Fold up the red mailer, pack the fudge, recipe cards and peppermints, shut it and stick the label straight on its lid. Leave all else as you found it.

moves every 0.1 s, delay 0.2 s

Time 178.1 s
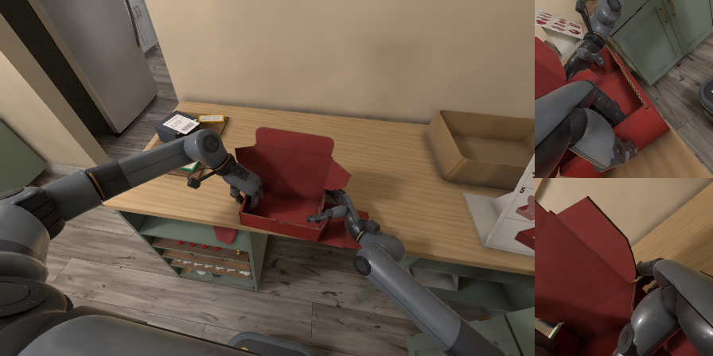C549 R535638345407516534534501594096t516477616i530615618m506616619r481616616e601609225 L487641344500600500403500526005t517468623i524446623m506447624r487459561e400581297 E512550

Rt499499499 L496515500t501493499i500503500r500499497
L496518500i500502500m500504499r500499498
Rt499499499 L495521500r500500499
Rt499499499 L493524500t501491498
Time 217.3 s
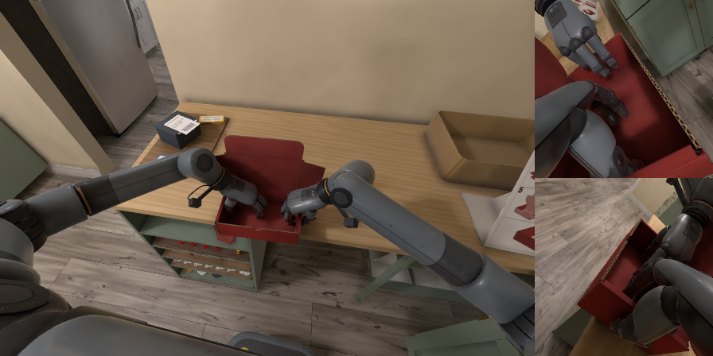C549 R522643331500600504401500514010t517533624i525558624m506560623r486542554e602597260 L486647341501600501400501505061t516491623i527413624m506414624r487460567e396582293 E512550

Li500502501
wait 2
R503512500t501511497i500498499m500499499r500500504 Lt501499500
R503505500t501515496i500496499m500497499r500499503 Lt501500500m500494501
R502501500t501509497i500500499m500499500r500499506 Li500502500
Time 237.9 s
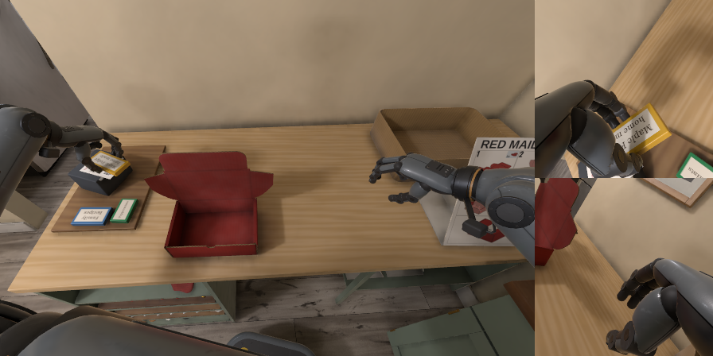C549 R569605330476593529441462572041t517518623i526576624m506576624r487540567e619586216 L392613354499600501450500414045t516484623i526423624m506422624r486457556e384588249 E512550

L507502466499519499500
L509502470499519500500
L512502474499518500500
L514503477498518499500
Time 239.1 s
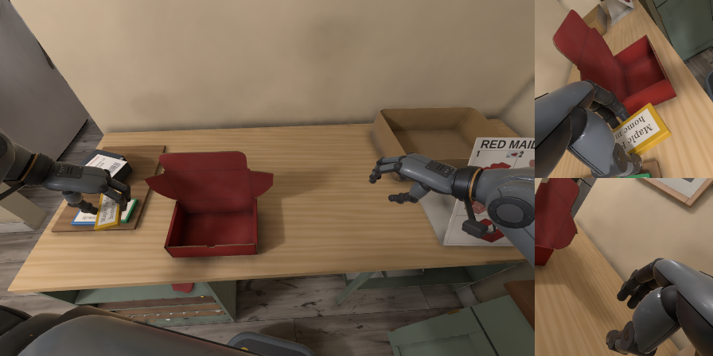C549 R569605330476593529441462572041t517518623i526576624m506576624r487540567e619586216 L409615322500600501402500480045t516484623i526423624m506422624r486457556e385589235 E512550

L536504495499507500500
L543504500
L549505503
L552505504500499499500
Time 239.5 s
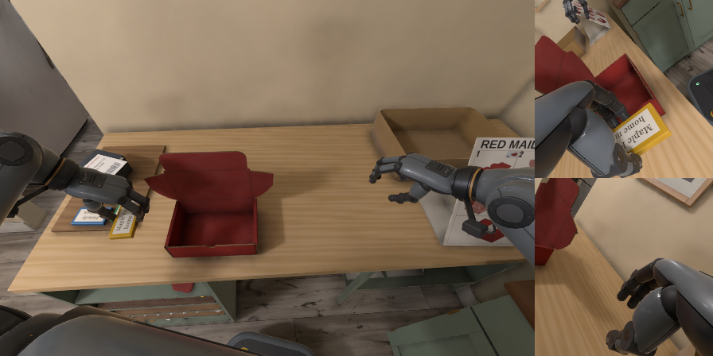C549 R569605330476593529441462572041t517518623i526576624m506576624r487540567e619586216 L422617320499600500400499492045t516484623i526423624m506422624r486457556e385589237 E512550

L552504505
L552504506501498499500
L552505506
L548507506501498499500
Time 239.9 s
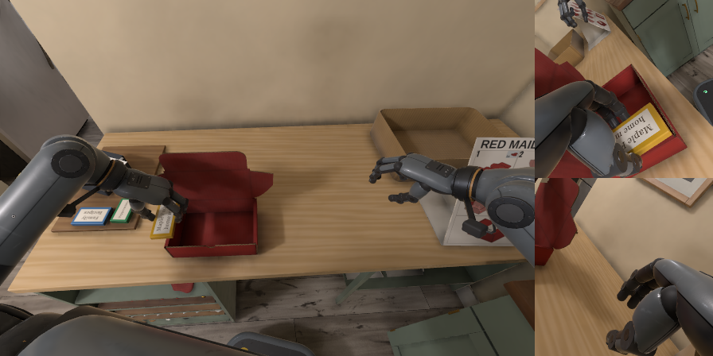C549 R569605330476593529441463572041t517518623i526576624m506576624r487540567e619586216 L445619321499600499400499491045t516484623i526423624m506422624r486457556e386591246 E512550

L539511508
L524519510t503480496
L509524512
L502517508
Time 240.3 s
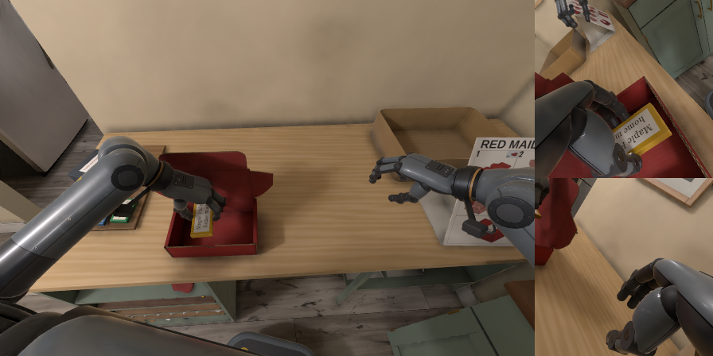C549 R569605330476593529441462572041t517518623i526576624m506576624r487540567e619586216 L465625325499600500401499489045t517484623i526423624m506422624r486457556e388594256 E512550

hold
hold
hold
hold
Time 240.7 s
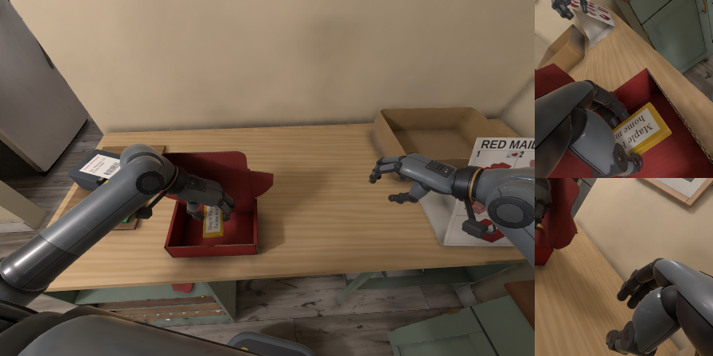C549 R569605330476593529441462572041t517518623i526576624m506576624r487540567e619586216 L466630327500600500401500488044t517484623i526423624m506422624r486457556e389595257 E512550

hold
L500516501
L500532500
L500534500
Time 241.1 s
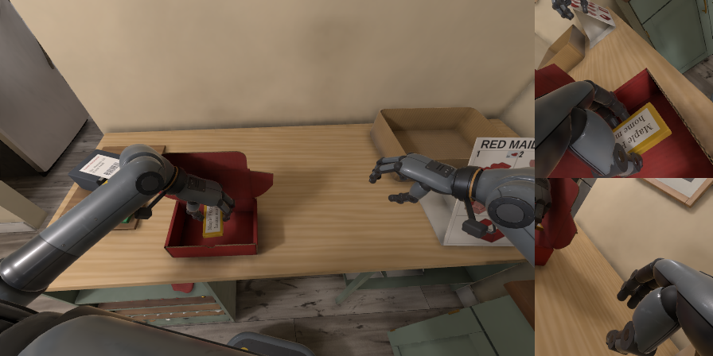C549 R569605330476593529441462572041t517518623i526576624m506576624r487540567e619586216 L466635327500600500401500488044t517484623i526422624m506422624r486457556e389596256 E512550

L500529500
L500522500
L500515499t501485498i499508500m500507499
L500507499t500495500i500503500m500502500
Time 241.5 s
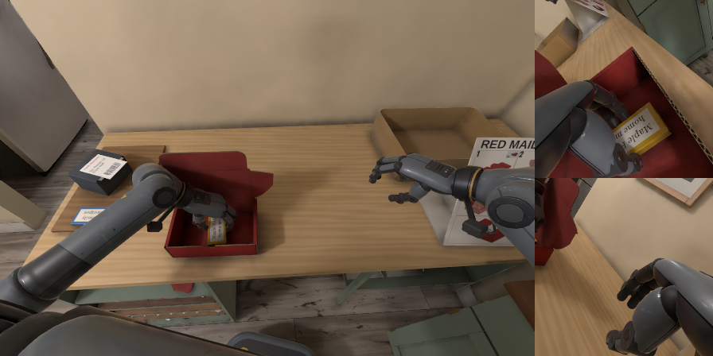C549 R569605330476593529441462572041t517518623i526576624m506576624r487540567e619586216 L466647327500600500401500488044t517484623i526422624m506422624r486457556e391598254 E512550

Lt500501500i500499500m500499500
Lt500501500m500498500
L499502500t500501500i500498500m500498500
Lt500502500i500497500m500497500
Lt500505500i501494500m500496500r500501502
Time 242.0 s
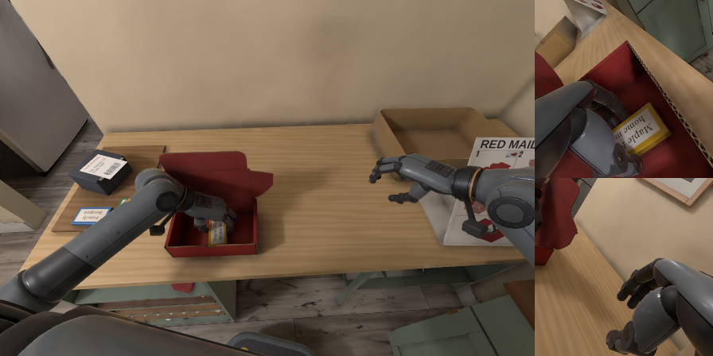C549 R569605330476593529441462572041t517518623i526576624m506576624r487540567e619586216 L466647327500600500401500488049t517486624i526421624m506420624r486457556e391599254 E512550

Lt500506500i501493500r500501505
Lt500506500r500502508
Lt500505500i500495500r500502507
Lr500501505
Li500496500r500500503
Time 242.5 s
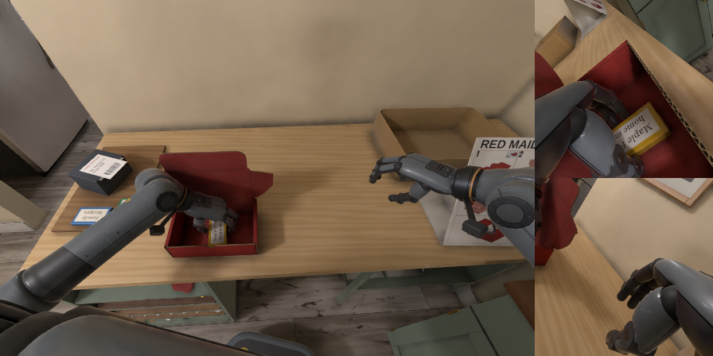C549 R569605330476593529441462572041t517518623i526576624m506576624r487540567e619586216 L466647327500600500401500488057t517490624i527416624m506417624r487459562e391598254 E512550

Lt499501500
Li500499500
Lt499500500i500502500
Lt500496500m500501500
Lt500491500i500505500m500503500r500500498
L500500500t500489500i500506501m500504500r500500497
L500489500
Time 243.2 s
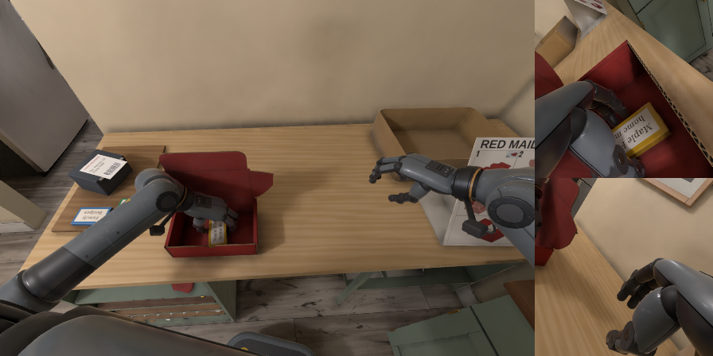C549 R569605330476593529441462572041t517518623i526576624m506576624r487540567e619586216 L466647327500600500401500488059t517491624i527414624m506417624r487459566e391598254 E512550

L500476500t501496500i500503500m500501500r500500497
L500463500t500507500i500498500m500496500r500500503e496494505
L499456500t500508500m500496500e496494507
L499471500
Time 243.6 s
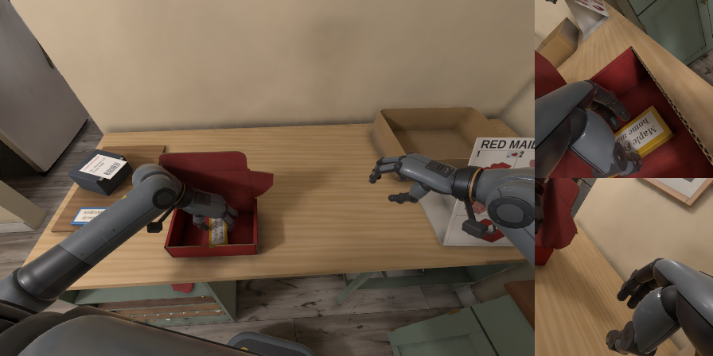C549 R569605330476593529441462572041t517518623i526576624m506576624r487540567e619586216 L466638327500600500401500488047t517483624i527419625m506420624r487460563e390597255 E512550

hold
hold
L494484498
L485470496
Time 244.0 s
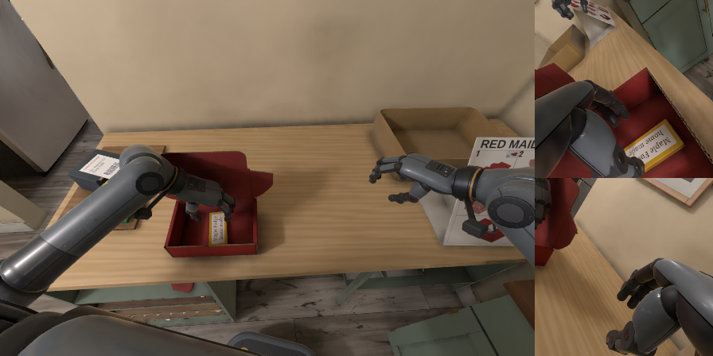C549 R569605330476593529441462572041t517518623i526576624m506576624r487540567e619586216 L465630327500600500401500488056t517490624i527417625m506417624r487459567e389595256 E512550

L472475493
L459486492499501500500
L451492491499502500500
L447494491
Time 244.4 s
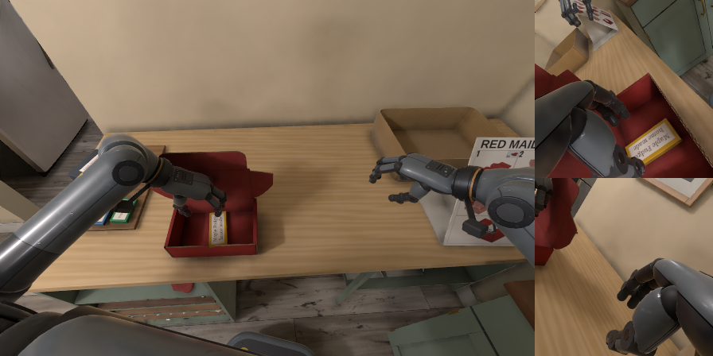C549 R569605330476593529441462572041t517518623i526576624m506576624r487540567e619586216 L456620325500600500401500489057t517490624i527417625m506417624r487459567e385591250 E512550

L447495491499501501500
L448496492499502501500
L450496492
L452497494500498501500t500502500i500498499m500498500
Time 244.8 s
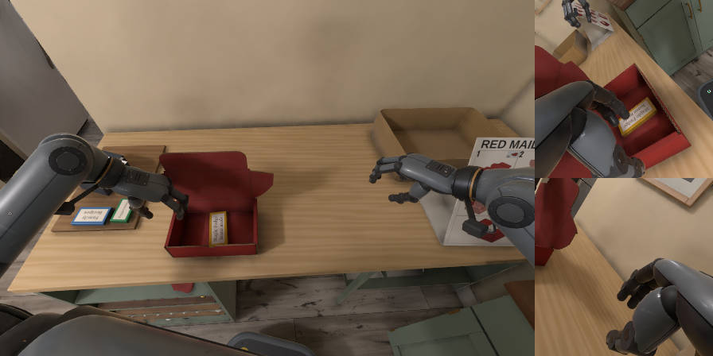C549 R569605330476593529441462572041t517518623i526576624m506576624r487540567e619586216 L433618321500600500400500491057t517490624i527417625m506417624r487459567e384589239 E512550

L457499497500495501500t500508500i501492500m500492500
L463501499499492500500t500509500i501491500m500491500
L471503503499488500500
L477505506500485500500t500504500
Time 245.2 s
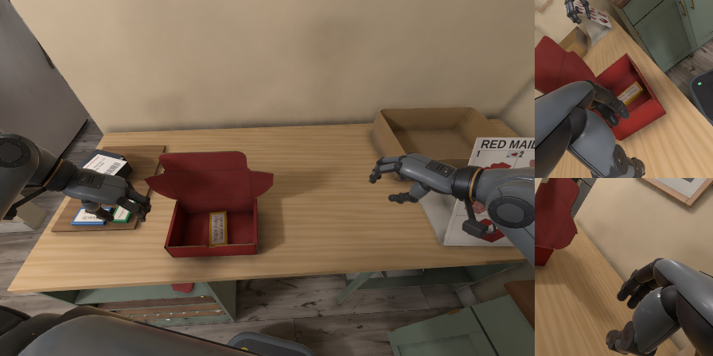C549 R569605330476593529441462572041t517518623i526576624m506576624r487540567e619586216 L414616320500600501401500486065t517494624i527412625m506412624r487459567e385588234 E512550

L480506507500483500500
L481506508500482501500
L482506508500482501500
L482506508501482500500
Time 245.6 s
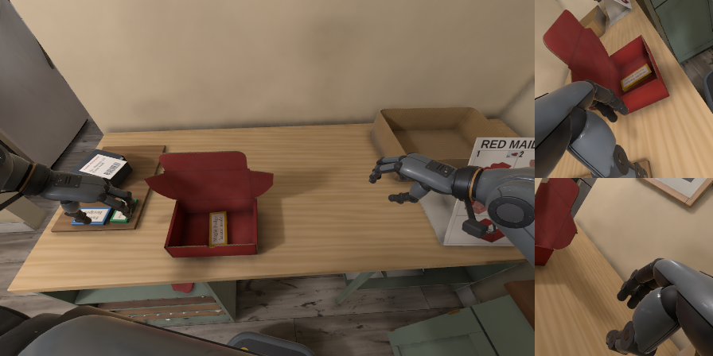C549 R569605330476593529441462572041t517518623i526576624m506576624r487540567e619586216 L403619322501600500407501464075t517500624i528408625m506407624r487459567e386589231 E512550

L483505509501482500500
L483505509501481500500
L482506508501482500500
L482506508500482500500
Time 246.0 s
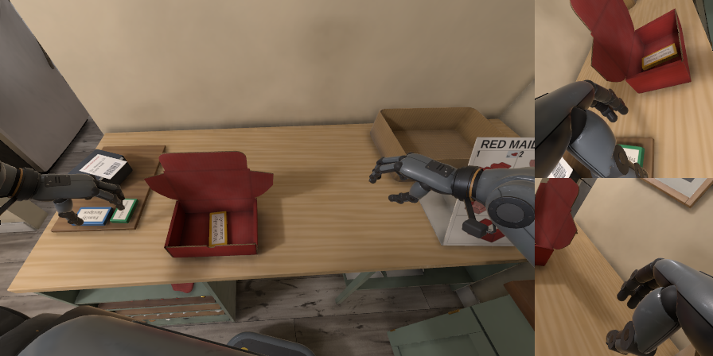C549 R569605330476593529441462572041t517518623i526576624m506576624r487540567e619586216 L395621327501600501423501436076t517500624i528408625m506407624r487459567e388591228 E512550

L483506508500482500500
L483506508501482501500
L482506508501482501500
L482506508501482500500
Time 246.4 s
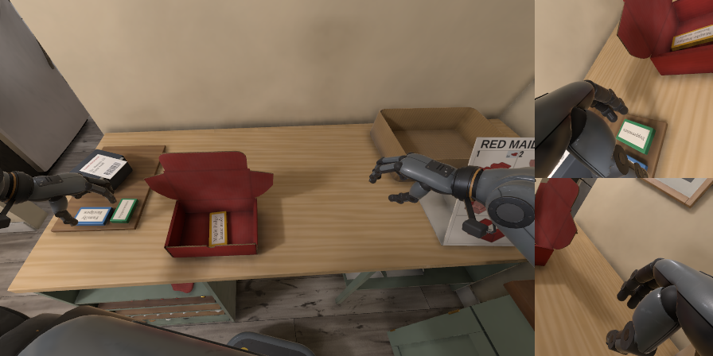C549 R569605330476593529441462572041t517518623i526576624m506576624r487540567e619586216 L388624330501600501441501419076t517500624i528408625m506407624r487459567e390593227 E512550

L483506509501482500500
L483505509500482500500
L482505508500482500500
L483506508501482500500
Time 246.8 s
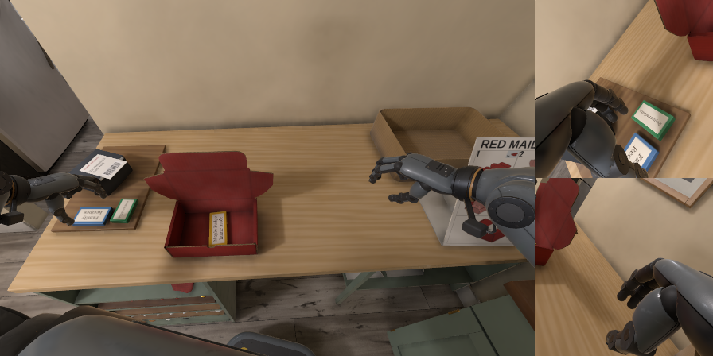C549 R569605330476593529441462572041t517518623i526576624m506576624r487540567e619586216 L380627334501600501466502406076t517500624i528408625m506407624r487459567e391595228 E512550

L483506508501482501500
L484505508501483501500
L491503505500490500500
L497501501500497500500
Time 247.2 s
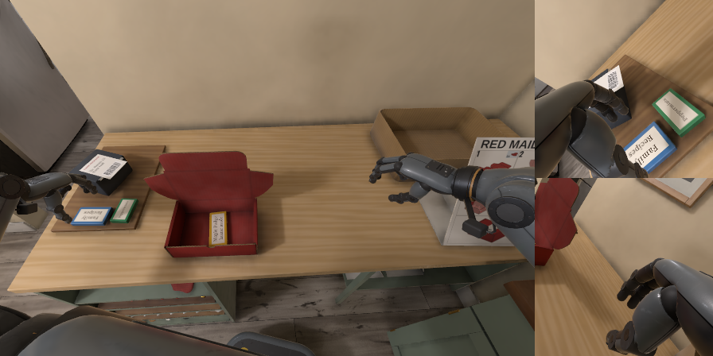C549 R569605330476593529441462572041t517518623i526576624m506576624r487540567e619586216 L372629338500600502493502400076t517500624i528408625m506407624r487459567e393598229 E512550

hold
hold
hold
hold
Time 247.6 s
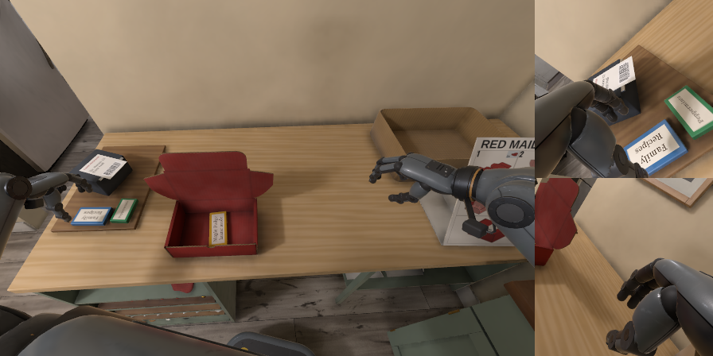C549 R569605330476593529441462572041t517518623i526576624m506576624r487540567e619586216 L370630339500600502499502400076t517500624i528408625m506407624r487459567e393598230 E512550

hold
L501500500
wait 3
L502514498
L504527497500501500500
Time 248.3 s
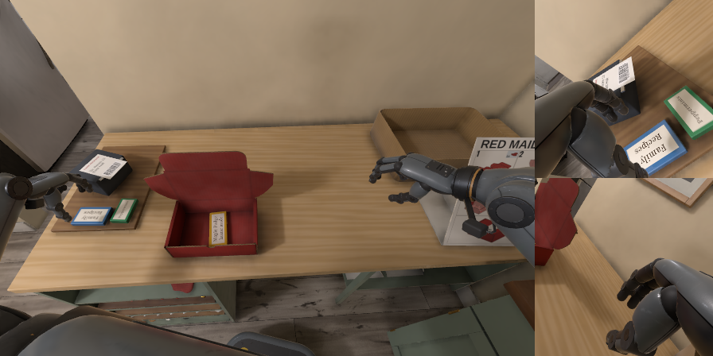C549 R569605330476593529441462572041t517518623i526576624m506576624r487540567e619586216 L371630339500600502499502400076t517500624i528408625m506407624r487459567e393598230 E512550

L504528497
L503523499
L502520499
L500515500
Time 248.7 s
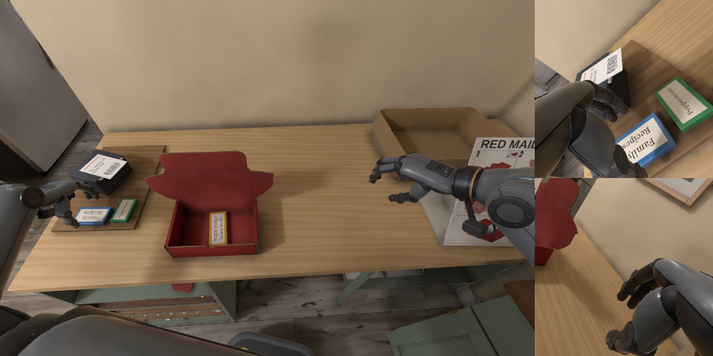C549 R569605330476593529441462572041t517518623i526576624m506576624r487540567e619586216 L372641338500600502498502400076t517500624i528408625m506407624r487459567e397601228 E512550

L500509500
hold
hold
Lt500498500i500502500m500503500
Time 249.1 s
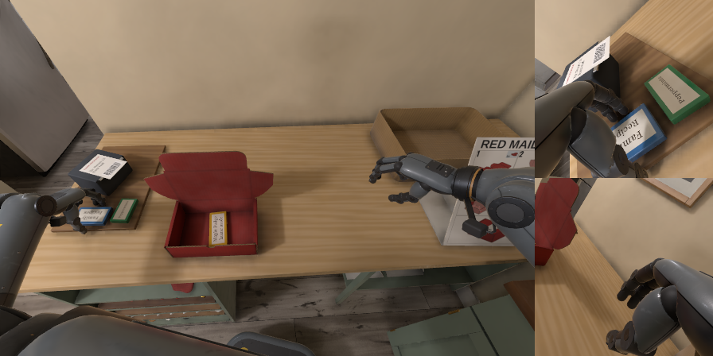C549 R569605330476593529441462572041t517518623i526576624m506576624r487540567e619586216 L372645338500600502498502400076t517500624i528408625m506407624r487459567e398602228 E512550

Lt500492500i499507500m500509500
Lt500488500i499511500m500512500
Lt500489500i499511500m500511500
Lt500491500i500504500m500505500
Lt500502500i500504500m500500501
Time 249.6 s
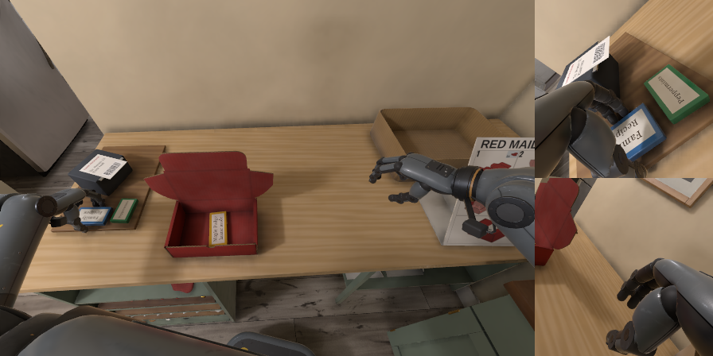C549 R569605330476593529441462572041t517518623i526576624m506576624r487540567e619586216 L372645338500600502498502400056t517490624i527417625m506418624r487459567e398602228 E512550

Lt501490499i500505499m500505499r500500499
Lt502477497i499511499m500511498r500500497
Lt503466494i499515498m500516496
Lt502469494i499514498m500514496r500500497
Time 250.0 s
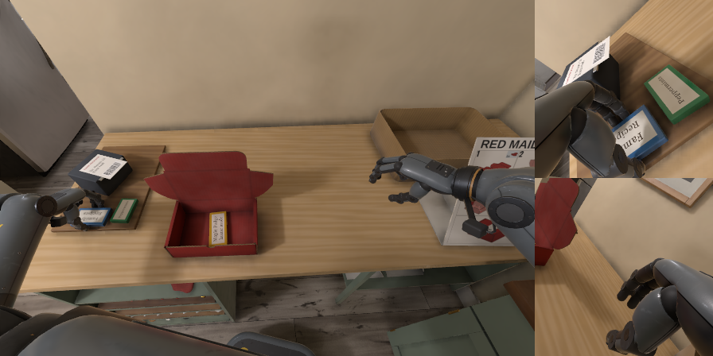C549 R569605330476593529441462572041t517518623i526576624m506576624r487540567e619586216 L372645338500600502498502400053t517490624i527419625m506420624r487459566e398602228 E512550

Li499515498m500515496r500500497
Lt502473495i499513498m500513497
Lt502476497i499511499m500512498r500500497
Lt501479497i499510499m500510498r500500497
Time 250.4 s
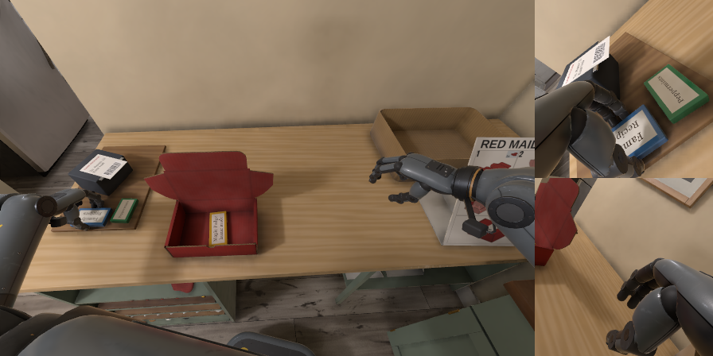C549 R569605330476593529441462572041t517518623i526576624m506576624r487540567e619586216 L372645338500600502498502400052t517489624i527420625m506420624r487459562e397602228 E512550

Lt501482498i499508499m500509498
Lt501484498i500507499m500508498r500499497
Lt501485499m500507499
L500498500t501486499i500506500
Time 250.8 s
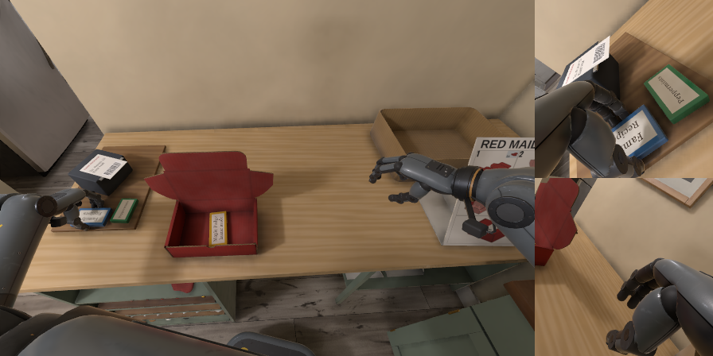C549 R569605330476593529441462572041t517518623i526576624m506576624r487540567e619586216 L372645338500600502498502400053t516489624i527420624m506420624r487459558e398602228 E512550

L500490500t501485499r500499499
L500479500t501482498i500507499m500508498
L500468500i499508499m500509498r500499499
L500460500t501482498
